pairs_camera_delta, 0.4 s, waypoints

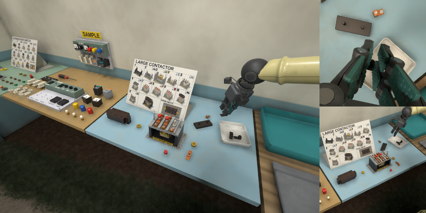R 318 11 683, -6 57 82, 98 -11 15, 11. Base. Camera 580, 0 -80 -60

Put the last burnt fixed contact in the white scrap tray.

position x=+93 y=+61 z=+48 rotation rx=-0.1 ry=+17.3 rz=+12.6 grip=-4 | base forward=+0 left=+0 turn_left=+0.0
